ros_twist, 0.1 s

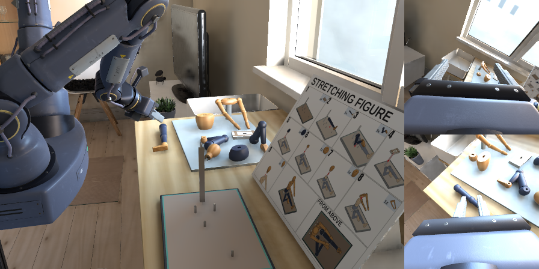R 378 177 94, 55 54 -63, 67 -74 -6, 25. L 230 435 263, 98 19 -9, 21 -92 33, 110. Base. Camera 317 -891 462, 18 91 -38, 98 -20 -2

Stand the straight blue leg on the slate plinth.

right_twist: {linear: {x: -0.022, y: -0.050, z: 0.030}, angular: {x: 0.11, y: -0.17, z: -0.66}}
right_gripper: {position: 0.025}
left_twist: {linear: {x: 0.000, y: 0.000, z: 0.000}, angular: {x: 0.00, y: 0.00, z: 0.00}}
left_gripper: {position: 0.110}
cmd_vel: {linear: {x: 0.000, y: 0.000}, angular: {z: 0.00}}
